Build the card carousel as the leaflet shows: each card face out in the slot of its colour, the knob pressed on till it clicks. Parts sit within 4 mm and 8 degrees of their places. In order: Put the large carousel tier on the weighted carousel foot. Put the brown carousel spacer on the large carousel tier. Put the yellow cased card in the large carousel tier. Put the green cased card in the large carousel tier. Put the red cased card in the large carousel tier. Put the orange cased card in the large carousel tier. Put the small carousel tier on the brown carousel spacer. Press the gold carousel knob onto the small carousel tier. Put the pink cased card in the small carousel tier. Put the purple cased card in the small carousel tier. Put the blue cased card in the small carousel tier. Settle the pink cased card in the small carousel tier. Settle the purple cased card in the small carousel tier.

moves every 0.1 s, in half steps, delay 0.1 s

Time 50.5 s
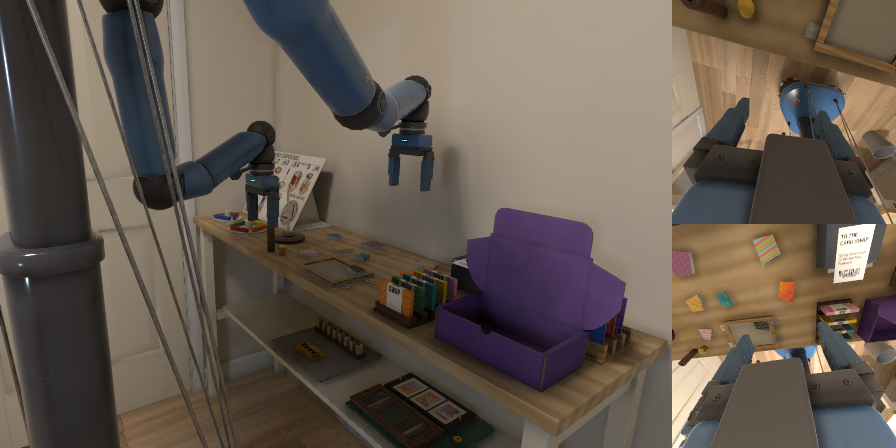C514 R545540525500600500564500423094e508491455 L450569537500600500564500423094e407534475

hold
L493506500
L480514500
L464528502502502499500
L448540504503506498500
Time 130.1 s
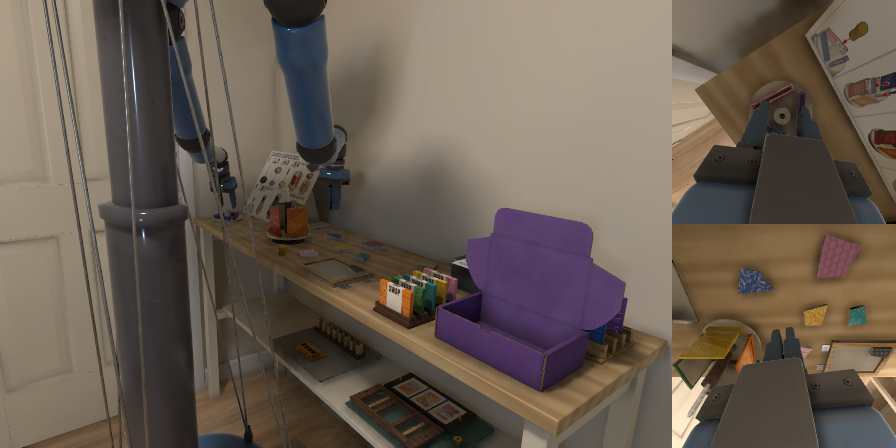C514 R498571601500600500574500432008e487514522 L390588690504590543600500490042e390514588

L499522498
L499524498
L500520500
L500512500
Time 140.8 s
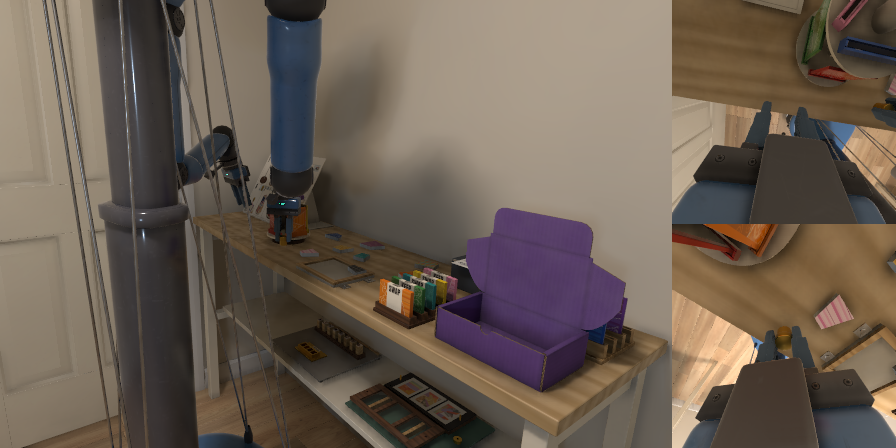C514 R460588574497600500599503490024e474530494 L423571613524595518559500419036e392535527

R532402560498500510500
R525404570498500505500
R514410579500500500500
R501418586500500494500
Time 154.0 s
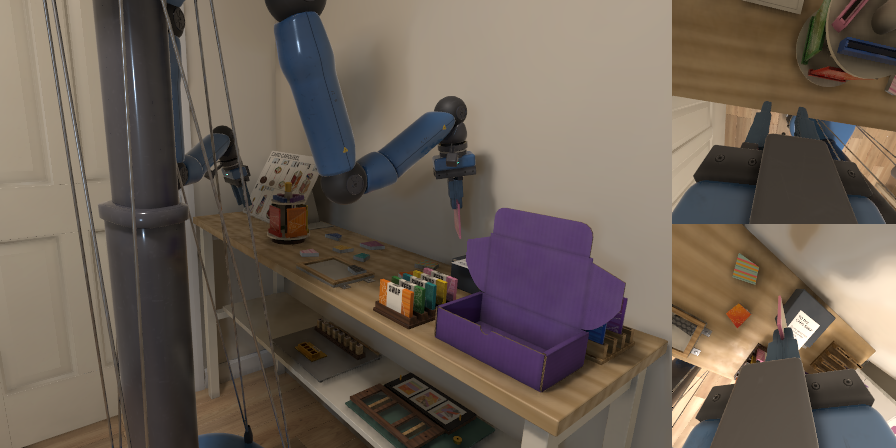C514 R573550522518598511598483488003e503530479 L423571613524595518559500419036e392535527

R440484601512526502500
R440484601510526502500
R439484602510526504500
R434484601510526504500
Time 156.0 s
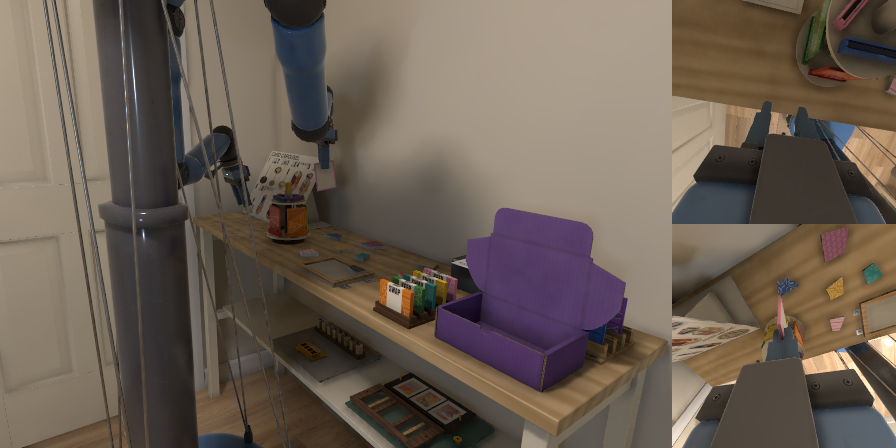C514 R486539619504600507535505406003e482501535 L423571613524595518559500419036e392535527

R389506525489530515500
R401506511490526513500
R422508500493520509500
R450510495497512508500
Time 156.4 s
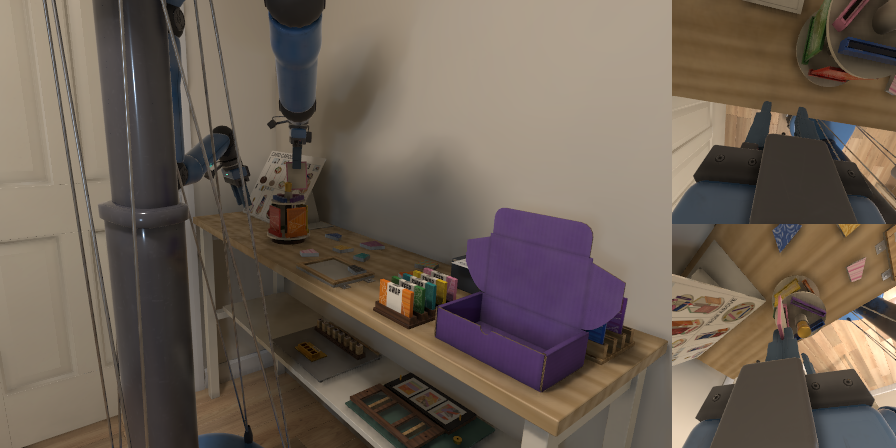C514 R463541624495600500514500401003e473489544 L423571613524595518559500419036e392535527

R477508497498506505500
R495506498
R500502500500500500500
hold
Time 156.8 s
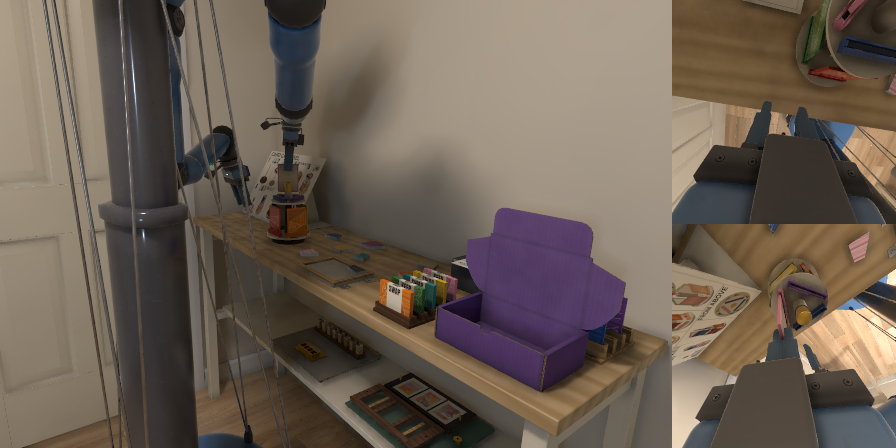C514 R458543623492600498510499401003e471487545 L423571613524595518559500419036e392535527

hold
R501504497
R500510496
R501516497
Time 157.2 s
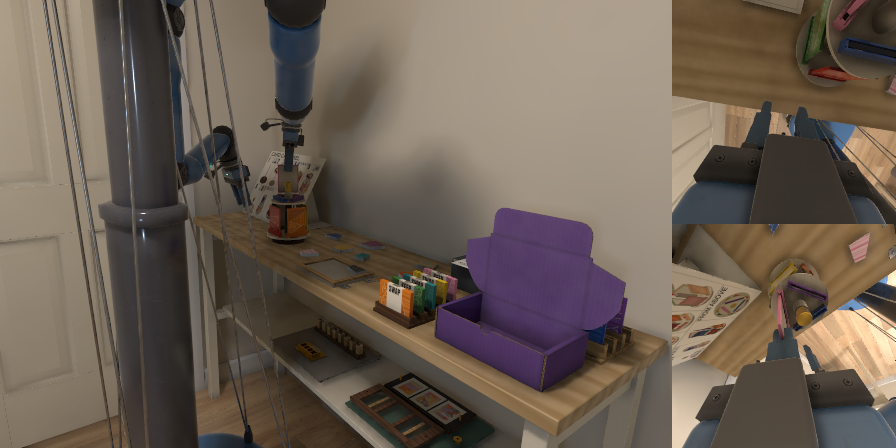C514 R458543623493600498510499401003e471488544 L423571613524595518559500419036e392535527

R502516499
R502514499502498499500
R500512500
R497508499500500500500
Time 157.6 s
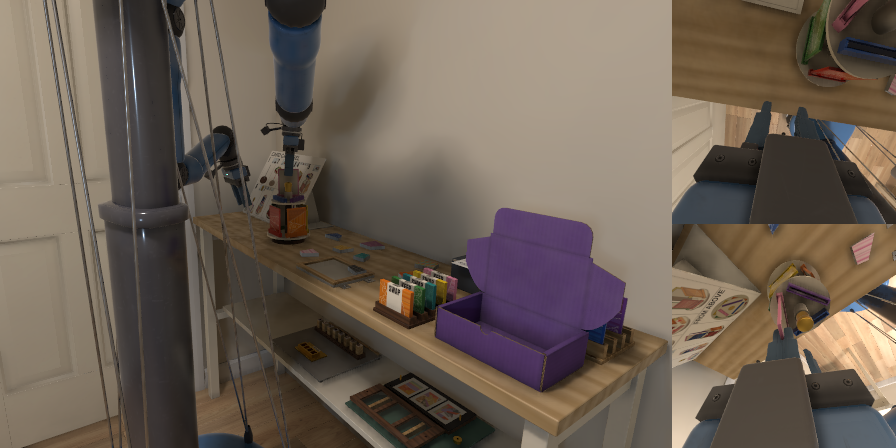C514 R458547623493600499511500401003e471489544 L423571613524595518559500419036e392535527

R499502498
hold
hold
hold
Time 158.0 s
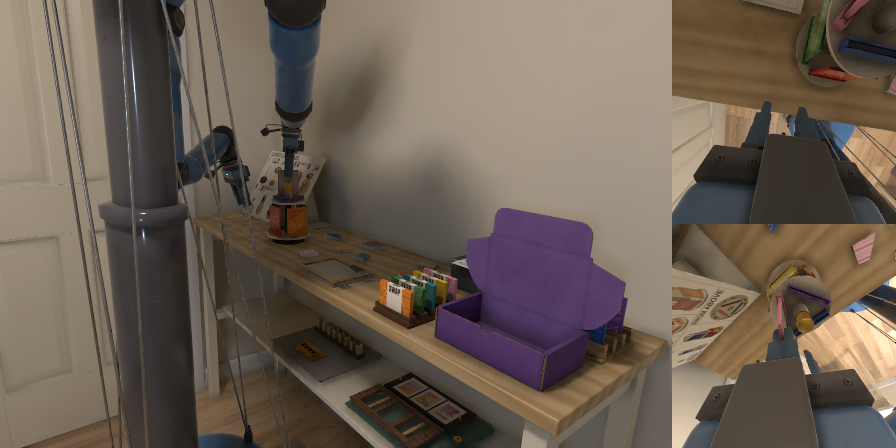C514 R458548623493600499511500401003e471489544 L423571613524595518559500419036e392535527

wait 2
R500500500500500500510
R500500500500500500506
R500498500
hold
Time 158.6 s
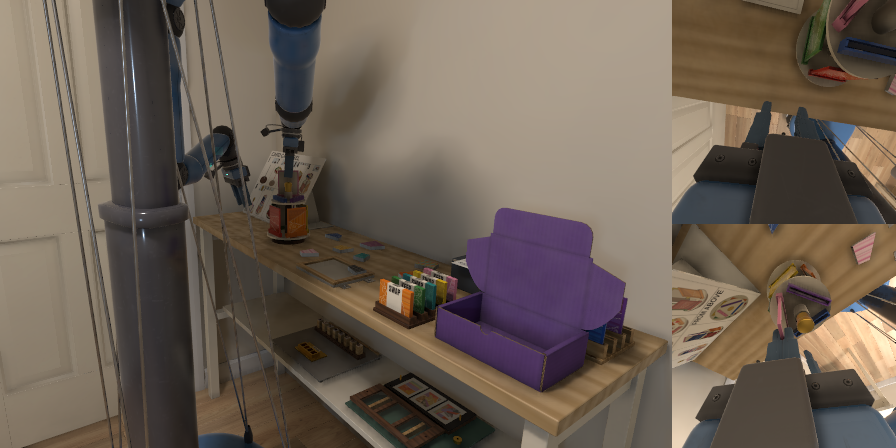C514 R458548623493600499511500401011e471489544 L423571613524595518559500419036e392535527

hold
hold
hold
R500494500
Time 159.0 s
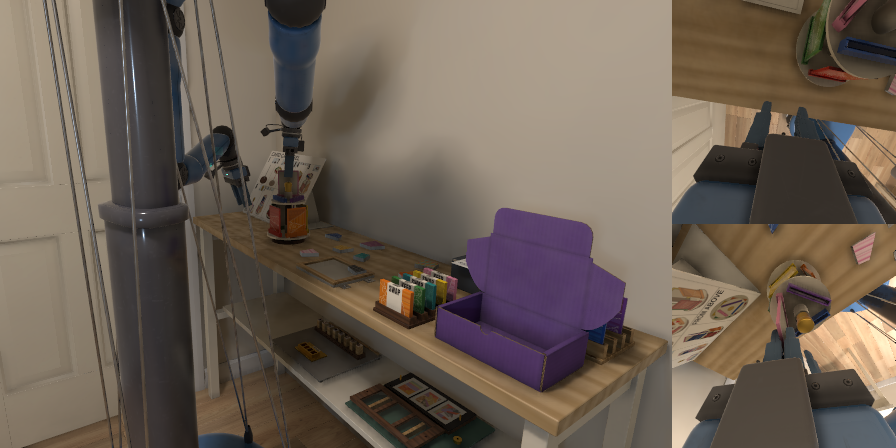C514 R458548623493600499511500401008e471489544 L423571613524595518559500419036e392535527

R500488500
R500480500
R499474498
R499466498
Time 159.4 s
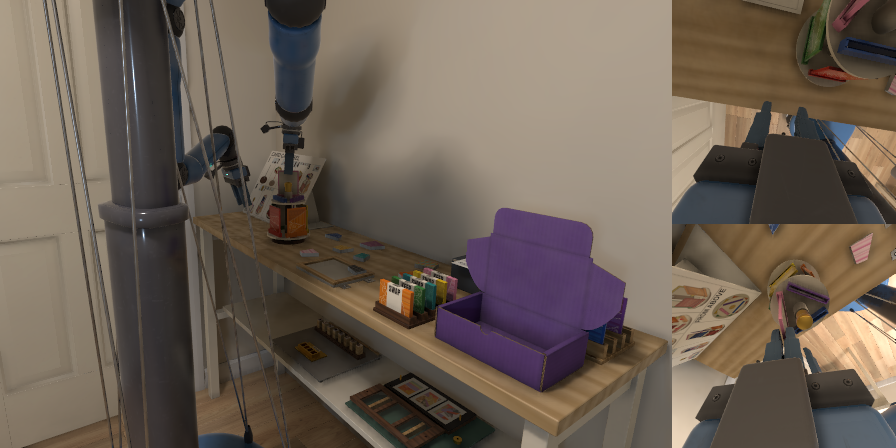C514 R458544623493600499511500401008e471489544 L423571613524595518559500419036e392535527

R502466499
R516476496502502499500
R535488490502504499500
R566498477505508496500
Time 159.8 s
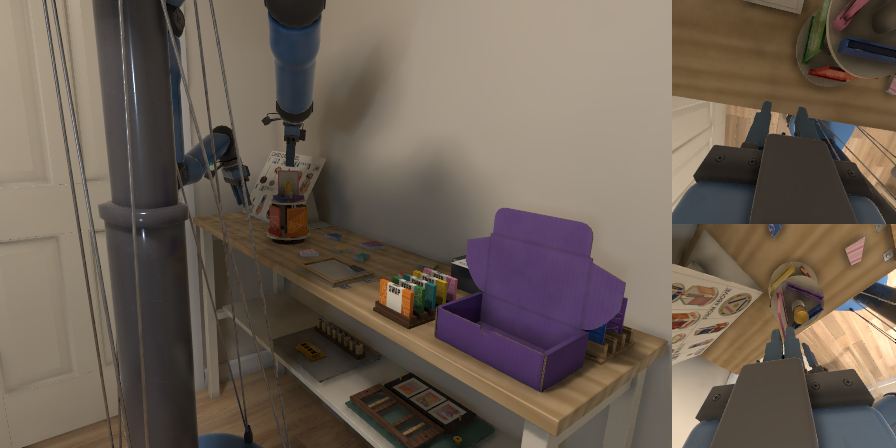C514 R461538622493600500510501400008e471490543 L423571613524595518559500419036e392535527

R596504464507512495500
R612512451508514494500
R613514444508516494500
R610518436506516493500
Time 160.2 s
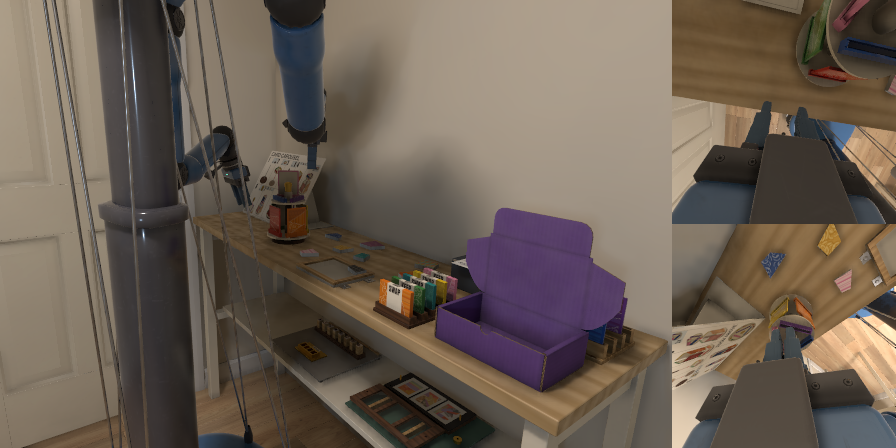C514 R482540613497600506501506400008e480502535 L423571613524595518559500419036e392535527

R607520434506516493500
R601522430507518495500
R599522426507518495500
R597524422504516494500
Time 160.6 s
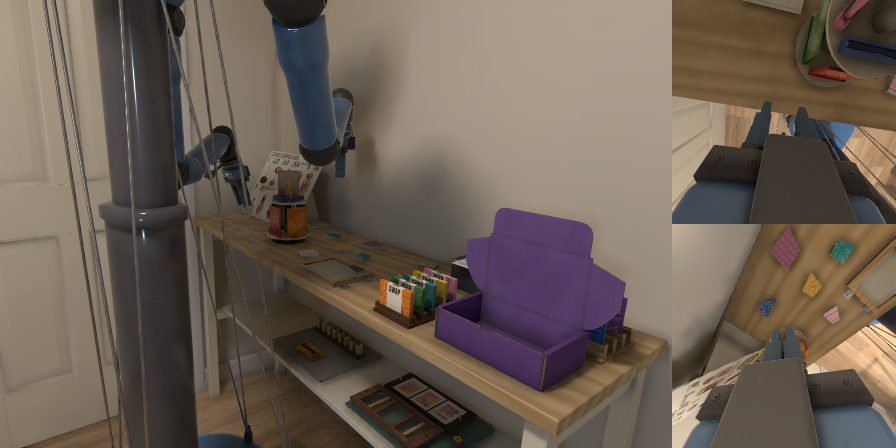C514 R505544598502599512488512401008e489515521 L423571613524595518559500419036e392535527

R597524420503516497500
R593524417503518497500
R590524415503518497500
R587526412501516497500
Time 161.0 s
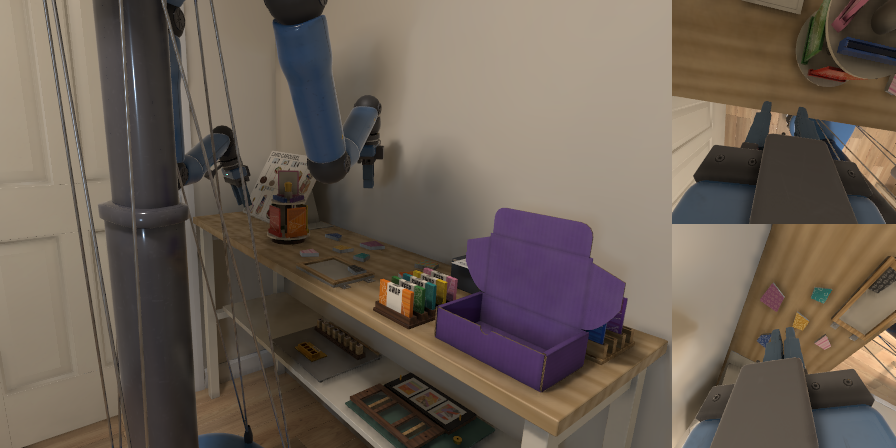C514 R527550580506599514475515404008e494523506 L423571613524595518559500419036e392535527

R584526411500516496500
R583524409500518496500
R582524407499518498500
R582524405497516499500
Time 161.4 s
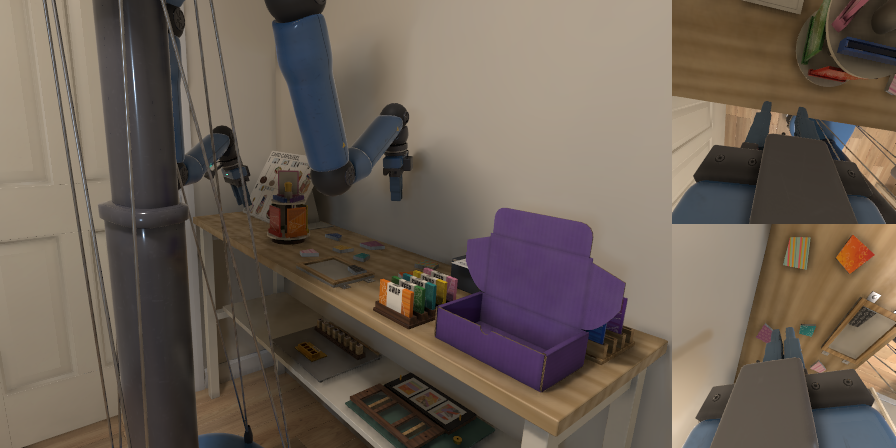C514 R546555560510598514463517409008e497528493 L423571613524595518559500419036e392535527

R579522404497516499500
R578522402497516497500
R577522400497516497500
R575520399496516500500
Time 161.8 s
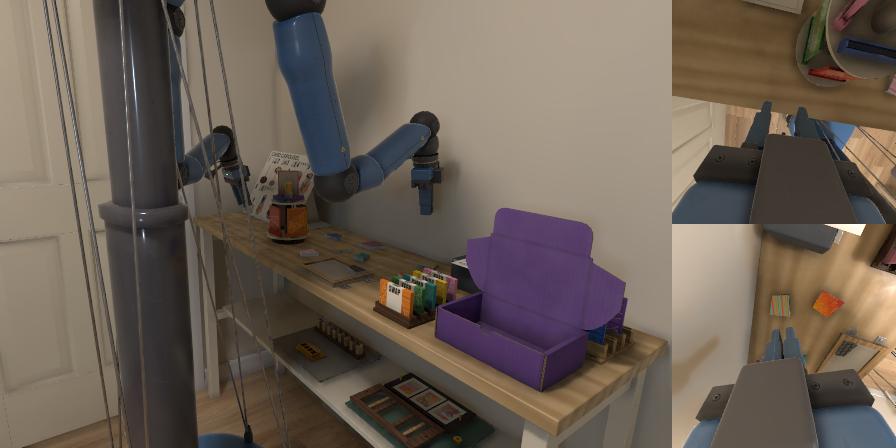C514 R563560538513599511452516414008e499530483 L423571613524595518559500419036e392535527

R574520397496516500500
R574520397495516498500
R574518397493516499500
R571516396491516499500
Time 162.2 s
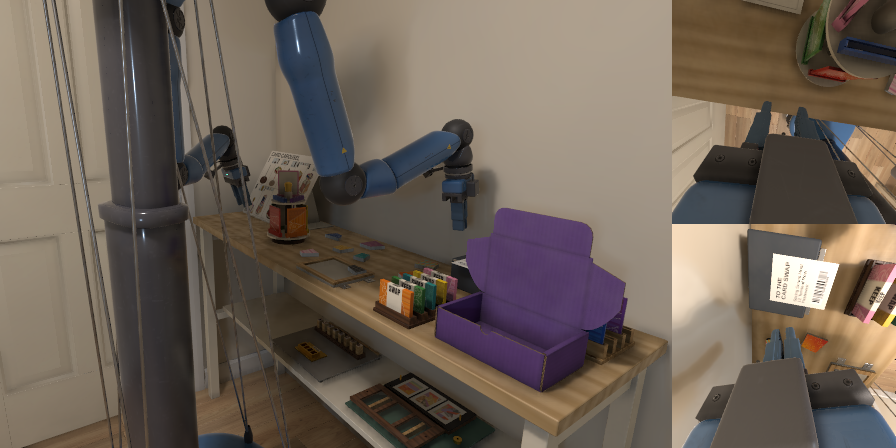C514 R580565515514599507442513420008e502531478 L423571613524595518559500419036e392535527

R571514396493516499500
R572514394493514499500
R572512394491514499500
R571510394490516498500
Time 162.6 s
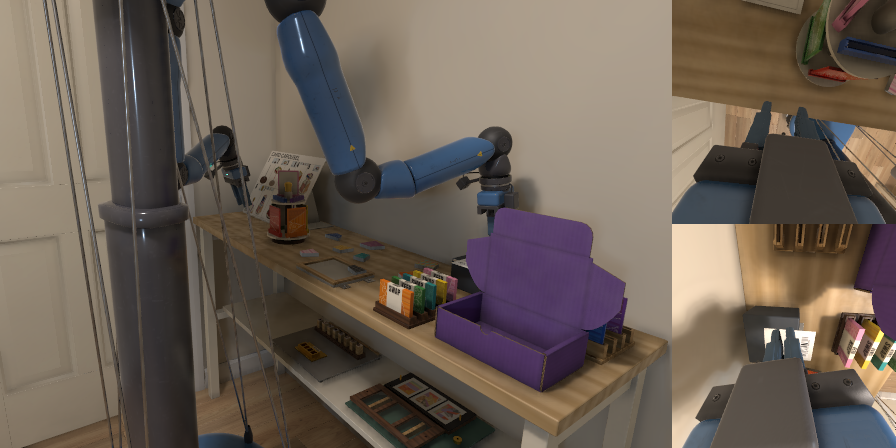C514 R596569491514599500433509426008e510529474 L423571613524595518559500419036e392535527

R572508394490516498500
R572508394489514500500
R572506394489514500500
R571502394490514498500
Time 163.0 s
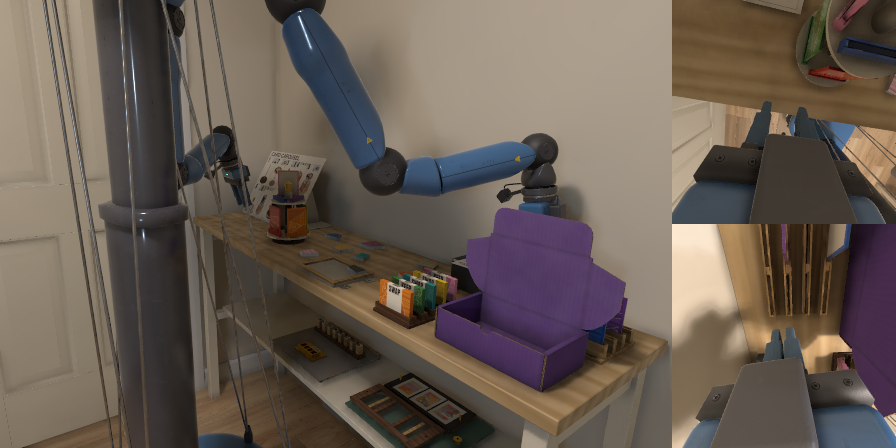C514 R611571467513599491425504434008e522523469 L423571613524595518559500419036e392535527

R570500397490512498500
R561500412491510499500
R549498432493508499500
R532498458495506498500
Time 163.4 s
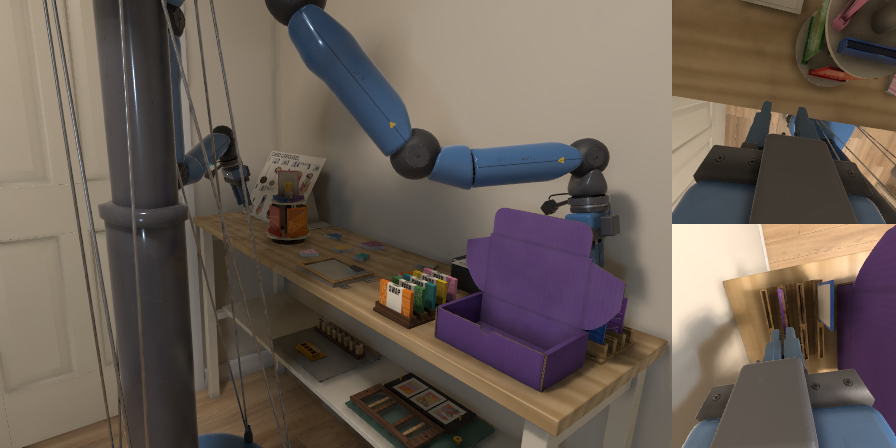C514 R625572446513598484419501441008e536514462 L423571613524595518559500419036e392535527

R516500482
R506500493
hold
hold
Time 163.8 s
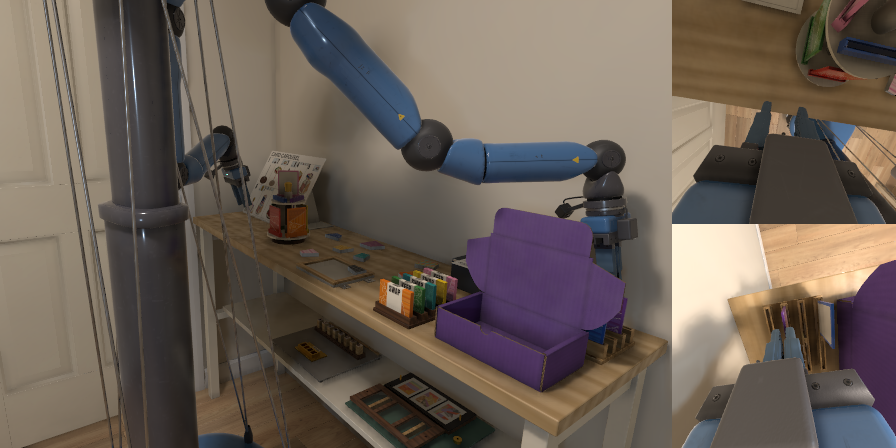C514 R628572441513598482418500442008e541510459 L423571613524595518559500419036e392535527

hold
R501500502500500500508
hold
hold
hold
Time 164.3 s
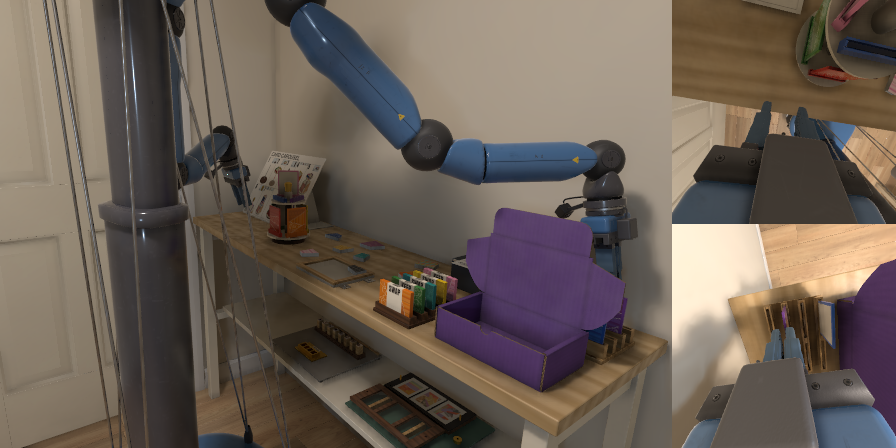C514 R628572442513598482418500442011e541509459 L423571613524595518559500419036e392535527

R497500499
R498508496
R500518496
R501526497
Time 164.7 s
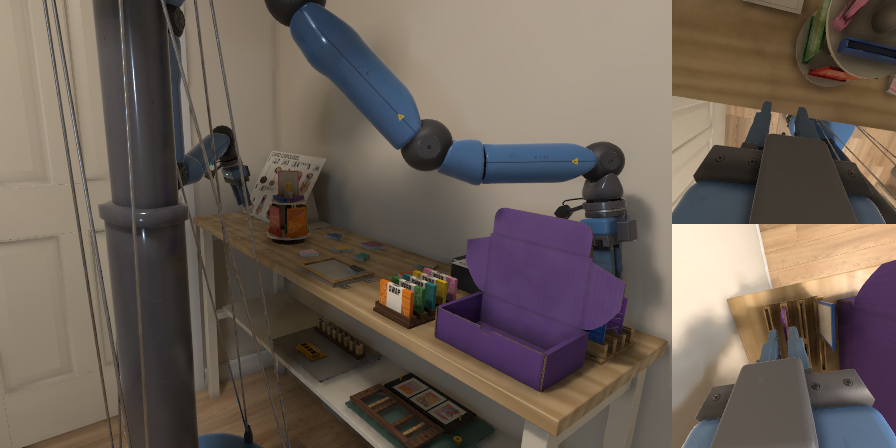C514 R628573441513598482418500442016e541510459 L423571613524595518559500419036e392535527

R500532500
R500528500
R500520500
R500510500
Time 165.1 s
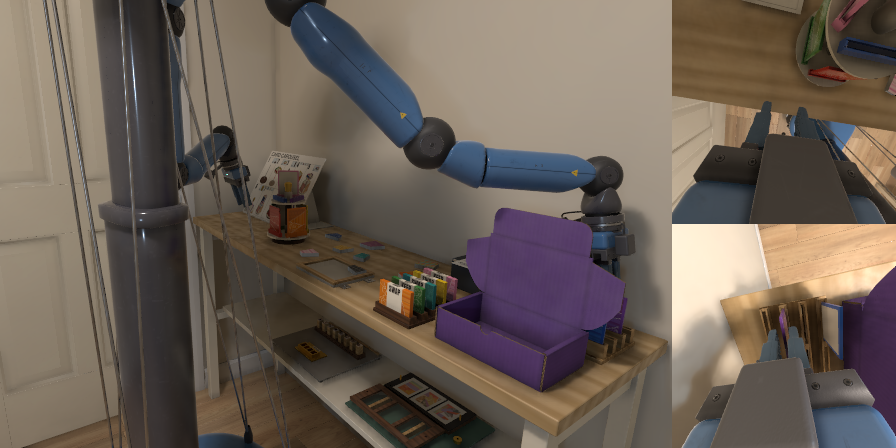C514 R628580441513598482418500443016e542509459 L423571613524595518559500419036e392535527

hold
R500500500
hold
R500500500498500501485
hold
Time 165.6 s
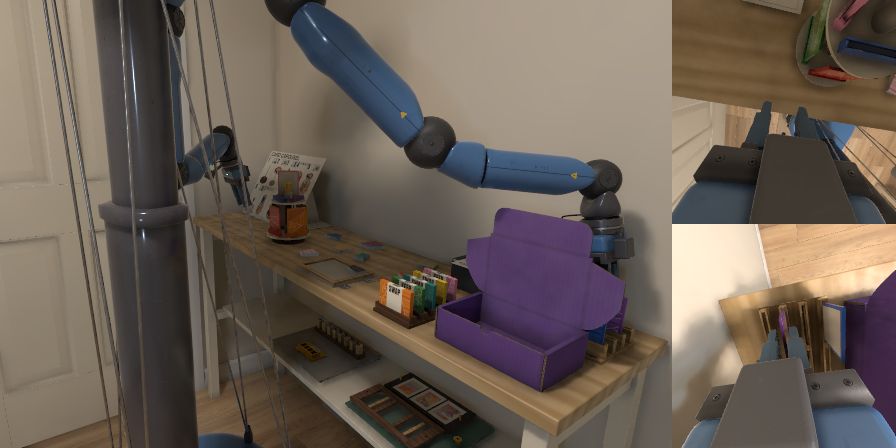C514 R628581441513597482418500443016e542508459 L423571613524595518559500419036e392535527

R500498500
hold
hold
hold
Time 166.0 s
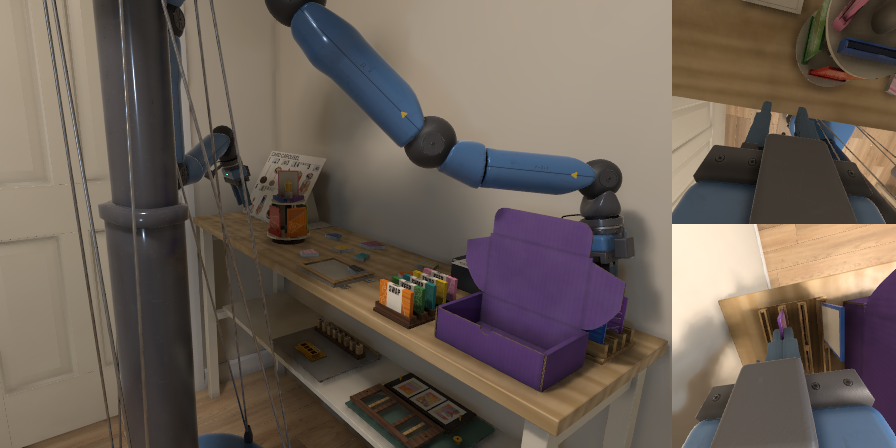C514 R628581441513597481418500442003e543508459 L423571613524595518559500419036e392535527

R500498500
R500488500
R500476500
R498464501
R495456504502498499500
